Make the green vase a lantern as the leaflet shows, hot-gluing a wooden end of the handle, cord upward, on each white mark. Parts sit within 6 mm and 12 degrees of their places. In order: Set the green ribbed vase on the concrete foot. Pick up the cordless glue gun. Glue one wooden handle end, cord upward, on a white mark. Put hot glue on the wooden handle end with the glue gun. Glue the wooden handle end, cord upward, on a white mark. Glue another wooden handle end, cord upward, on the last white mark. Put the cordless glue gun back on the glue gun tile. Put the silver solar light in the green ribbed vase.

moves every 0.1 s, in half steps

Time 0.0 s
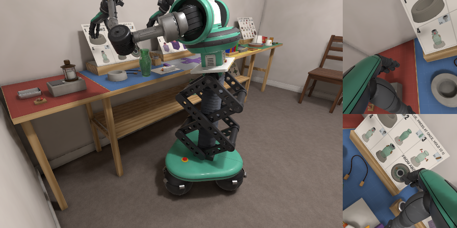C530 R467530608500600500408500540096t515488623i521606624m504606625r487607622l472604602e552522641 L398532539500600500591499459096t515512623i521394624m504394625r487393622l472396602e444526459

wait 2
Li501500500r500511501l500502501
Li502500500m501500500r500542494l502524507
Lm502500500r502564467l506554496
Li502500500r503553448l507562468
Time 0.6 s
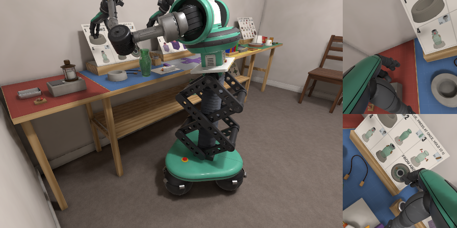C530 R467530608500600500408500540096t515488623i521606624m504606625r487607622l472604602e552522641 L398532539500600500591500459096t515512623i523395624m505394625r488435615l474421609e444526459

Lr502525453l504539454
Ll502513465
Ll501500485
Lr500499497l501500497
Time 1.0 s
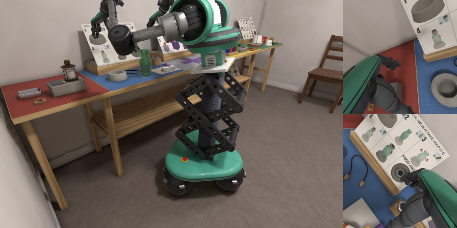C530 R467530608500600500408500540096t515488623i521606624m504606625r487607622l472604602e552522641 L397532539500600500591500459096t515512623i524395624m506394625r490460568l479461564e444526459

Lr500500498l501500498
Ri501500500r500489501l500498501 Ll500500498
Ri502500500m501500500r500458494l502476507
Rm502500500r502436467l506446496 Ll500500498
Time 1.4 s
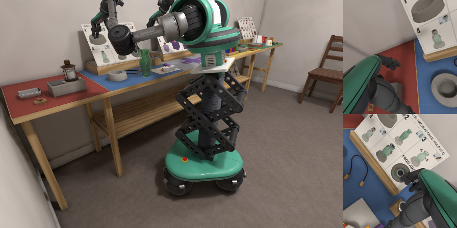C530 R467530608500600500408500540096t515488623i522605624m504606625r487579621l473591608e552522641 L397532539500600500591500459096t515512623i524395624m506394625r490460566l479461561e444526459

Rm502500500r503448447l507438468
Ri501500500r502476454l504461454
Rr501496475l502487462 Ll500500499
Rr500500493l500501484
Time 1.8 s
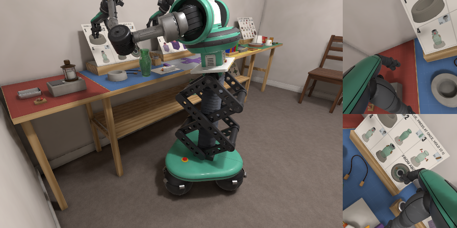C530 R467530608500600500408500540096t515488623i524605624m506606625r490540569l478539563e552522641 L397532539500600500591500459096t515512623i524395624m506394625r490460566l478461560e444526459

Rl501500495
Rr500500498 B495500498
Rl501500498 B482499492
B467498485
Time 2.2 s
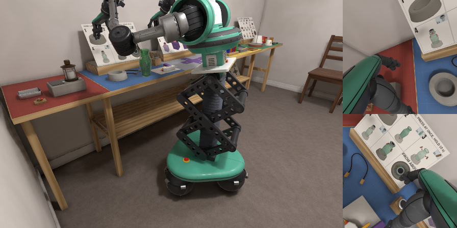C530 R471531608501600500409501542096t515488623i524605624m506606625r490540566l479539560e555522639 L400533540501600499590499457096t515512623i524395624m506394625r490460566l478461560e446527459

Rl500500499 B458498481
B459498481
B469498486
R490504502
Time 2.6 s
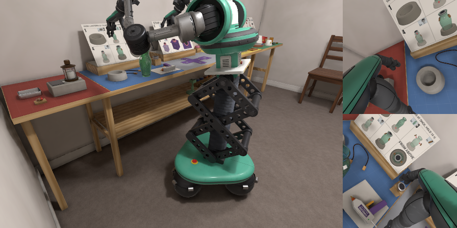C530 R493529605499600500411499546096t515488623i524605624m506606625r490540566l479539560e577522633 L419531540499600500588501453096t515512623i524395624m506394625r490460566l478461560e458526458

hold
hold
hold
hold
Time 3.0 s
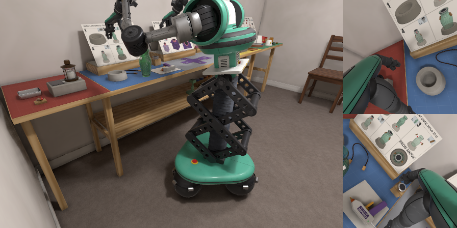C530 R490531606501600500411501546096t515488623i524605624m506606625r490540566l479539560e577522633 L416532541501600500588499453096t515512623i524395624m506394625r490460566l478461560e458527458

L508492497
hold
hold
hold
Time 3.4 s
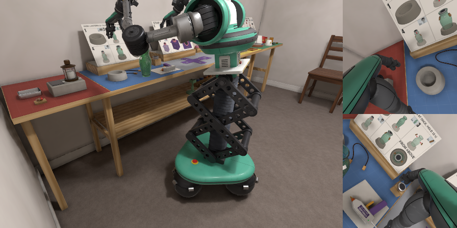C530 R490530606501600500411500546096t515488623i524605624m506606625r490540566l479539560e577522633 L417532541501600500588499453096t515512623i524395624m506394625r490460566l478461560e458527458

hold
hold
hold
R500500503497502500500
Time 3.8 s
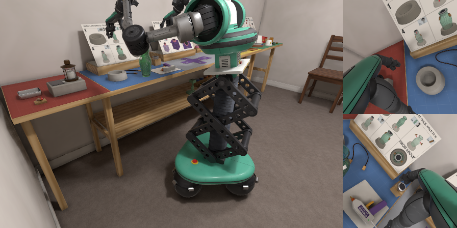C530 R491530606500600500411500546096t515488623i524605624m506606625r490540566l479539560e577522633 L417532540500600500588500453096t515512623i524395624m506394625r490460566l478461560e458526458

R499500507493504502500
R500498511487506502500
R500496514480510503500
R502496516473512505500e518506498
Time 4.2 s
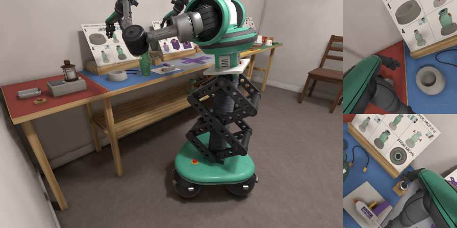C530 R490530608498599489414504550096t515488623i524605624m506606625r490540566l479539560e580522633 L417532541500600500588500453096t515512623i524395624m506394625r490460566l478461560e458526458

R500498511465514505500
R497498503458514507500
R494496486451512506500
R492496465446506504500
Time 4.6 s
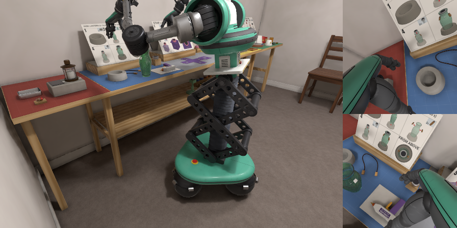C530 R489529605492591459418518555096t515488623i524605624m506606625r490540566l479539560e584524633 L417532541500600500588500453096t515512623i524395624m506394625r490460566l478461560e458527458

R488496442439504503500e511510497
R488494425434502501500e508508497
R490486414426500497500e503512497
R491476407421500494500e498518496
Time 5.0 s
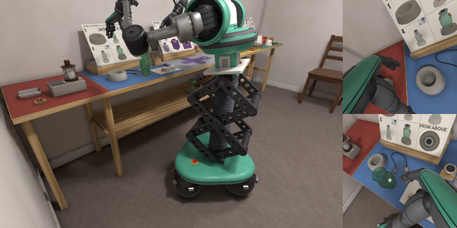C530 R487526588492561421419542541096t515488623i524605624m506606625r490540566l479539560e585527632 L417532540500600500588499453096t515512623i524395624m506394625r490460566l478461560e458526458

R492464410413502490500e498520496
R492450418408504484500e500520494
R489440432402506479500e498522493
R486432451397508472500e500522492
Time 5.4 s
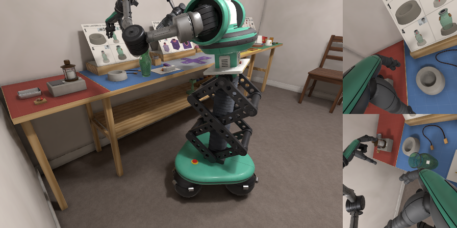C530 R485513572492500400427568506096t515488623i524605624m506606625r490540566l479539560e585531631 L417532541500600500588500453096t515512623i524395624m506394625r490460566l478461560e458526458

R481430471394510464500e500524492
R473430497390512457500e500524492
R464438521388512450500e503526491
R453452544385510444500e501526490
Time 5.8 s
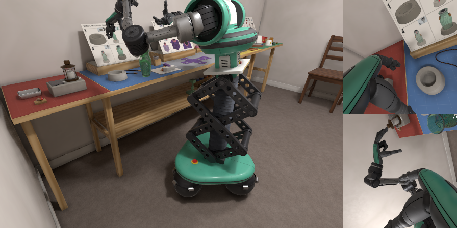C530 R478496573473435429449572453096t515488623i524605624m506606625r490540566l479539560e585535629 L417532541500600500588499453096t515512623i524395624m506394625r490460566l478461560e458527458

R445472561384510440500e500526489
R437498576383508434500e502526489
R433530583383506429500e504528487
R433562586383504426500e504528484
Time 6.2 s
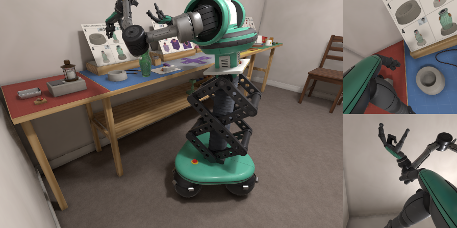C530 R463497592434425494472531409096t515488623i524605624m506606625r490540566l479539560e585540627 L417532541500600500588500453096t515512623i524395624m506394625r490460566l478461560e458527458

R437594578384502424500e507528484
R445620564384500424500e507526484
R456644547384500422500e507528484
R471658525387498421500e507526484
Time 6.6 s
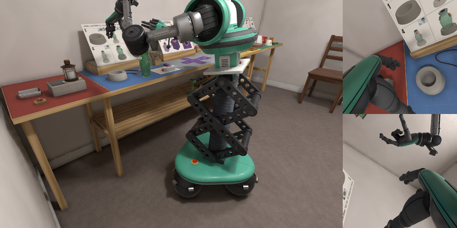C530 R451525607407485534472467410096t515488623i524605624m506606625r490540566l479539560e586545624 L417532541500600500588499453096t515512623i524395624m506394625r490460566l478461560e458526458

R486668503390496421500
R501668487396498421500
R518660481407500418500e507520487
R532636486431502421500e507510493
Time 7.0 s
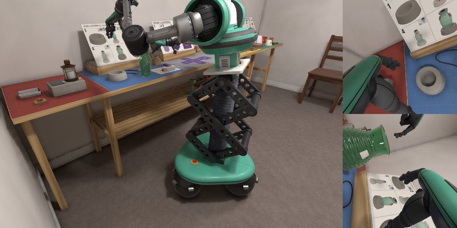C530 R453562604420557517444437446096t515488623i524605624m506606625r490540566l479539560e588550621 L417532540500600500588500453096t515512623i524395624m506394625r490460566l478461560e458527458

R540602499460500429500e504500498
R543568516481500438500e500494503
R546548524493498446500e499490507
R549536527499496452500e500490508
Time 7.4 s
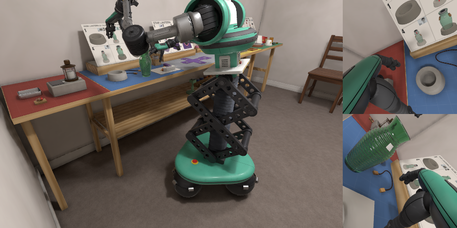C530 R463577606451587507422459453096t515488623i524605624m506606625r490540566l479539560e588549622 L417532540500600500588499453096t515512623i524395624m506394625r490460566l478461560e458526458

R550526525500494456500e499488507
R552518521499492460500e499490507
R551512515496492463500e497490506
R548510513496492466500e497492506
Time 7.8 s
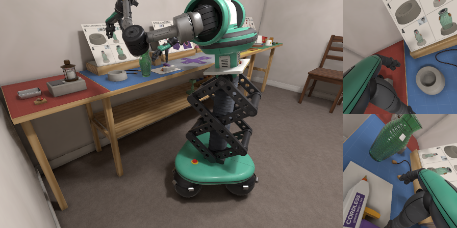C530 R475582610476597503416481449096t515488623i524605624m506606625r490540566l479539560e588547623 L417532541500600500588499453096t515512623i524395624m506394625r490460566l478461560e458527458

R544504511498492470500e497492506
R541502509498494473500e499494504
R537498507498494479500e499494504
R533496506498494482500e500494503
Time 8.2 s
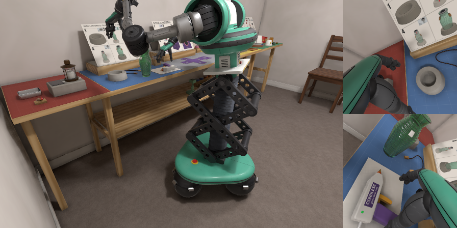C530 R483582612493600501417494445096t515488623i524605624m506606625r490540566l479539560e588545624 L417532541500600500588500453096t515512623i524395624m506394625r490460566l478461560e458526458

R527498506498496484500e499498501
R519496504500496489500
R513500501498498493500
hold
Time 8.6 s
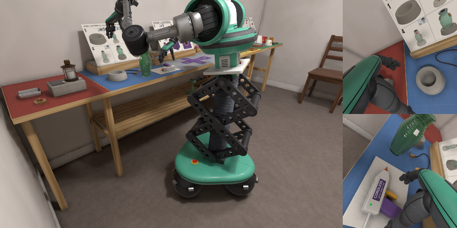C530 R487582612500600500418500443096t515488623i524605624m506606625r490540566l479539560e588545624 L417532541500600500588499453096t515512623i524395624m506394625r490460566l478461560e458527458

R503500500
hold
hold
R500498500501498499500t500505501i500495501m500495500 L519506518500502500500t500495501i500508501m500505500
L542512537500504500500
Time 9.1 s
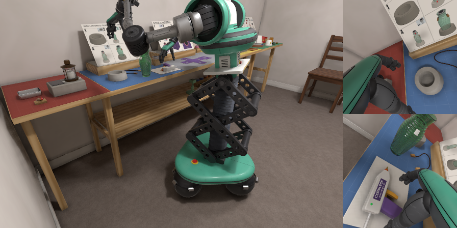C530 R487582612500600500418500443096t515490624i524603625m506604625r490540566l479539560e588545624 L419533543500600500588500452096t515510624i524399625m506396625r490460566l478461560e458527459

Rt500504501m500495500 L563518556500506500500t500496501i500507501m500505500
Rt500505501i500497500m500499500 L574520567500506500500t500495500i500502500m500505500
Rt500501500i500499500m500499500 L580522573500506500500t500496501m500501500
Ri500501500 L582524574500506500500t500492501i500503500m500502500r500499498l501499498
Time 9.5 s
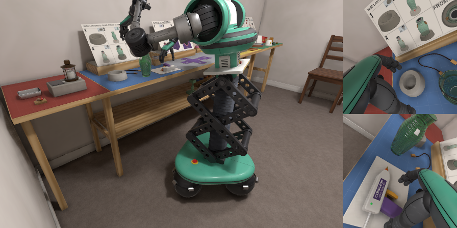C530 R488582612500600500418501443090t515495624i524599625m506601625r490540566l479539560e588545625 L435537556500600500586500449087t515504625i524403626m506401625r490460566l478461560e459530468

R500498500 L579524571500506500500t500499500i500501500r500499500l501500500
Ri500501500 L574520567500506500500t500495500i500502500m500504500r500500499l501500499e510504553
L561516555500506500500t500502499i500498500m500502500r500500501l500500501
L544510541
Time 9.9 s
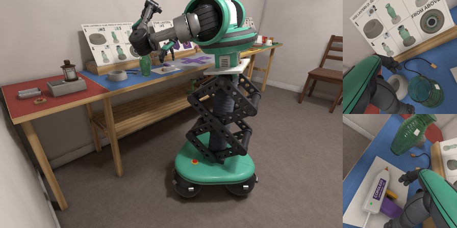C530 R487582613500600500418500443092t515494624i524601625m506601625r490540566l479539560e588544624 L449541569500600499584500445082t515501625i524404626m506403625r490460565l479461559e461531479

L523508522
hold
L501500499500502500500
hold
